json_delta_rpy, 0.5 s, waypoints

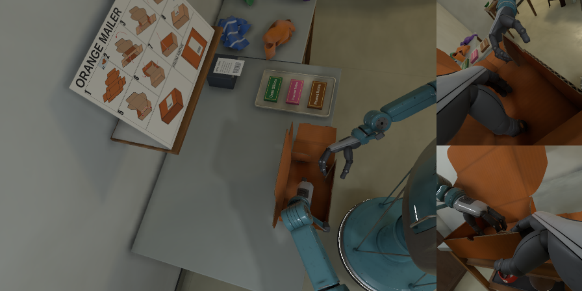R 350 -73 818, -3 91 -42, 100 3 0, 40, tips 15 21 125, 21 77 125, 4 75 126. L 432 35 797, 1 0 -100, -3 100 0, 62, tips 15 -10 124, 21 -86 126, 4 -88 125. Base. Camera 437 335 1906, 28 -35 -89, -94 -28 -18

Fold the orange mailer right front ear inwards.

{"right": {"position": {"x": -3.8, "y": -64.3, "z": 0.0}, "rotation": {"roll": -0.2, "pitch": 0.0, "yaw": -0.6}, "grip": 0.58, "thumb": {"thumb_x": -0.2, "thumb_y": -8.9, "thumb_z": -0.2}, "index": {"index_x": 0.3, "index_y": 4.4, "index_z": -0.3}, "middle": {"middle_x": 0.2, "middle_y": 7.4, "middle_z": -0.2}}, "left": {"position": {"x": -1.8, "y": 2.2, "z": -7.4}, "rotation": {"roll": 0.0, "pitch": 0.3, "yaw": -0.9}, "grip": 0.71, "thumb": {"thumb_x": 0.2, "thumb_y": 3.9, "thumb_z": 0.2}, "index": {"index_x": 0.1, "index_y": -1.9, "index_z": 0.0}, "middle": {"middle_x": -0.1, "middle_y": -0.7, "middle_z": 0.2}}, "base": {"forward": 0.3, "left": 0.2, "turn_left": 0.0}}
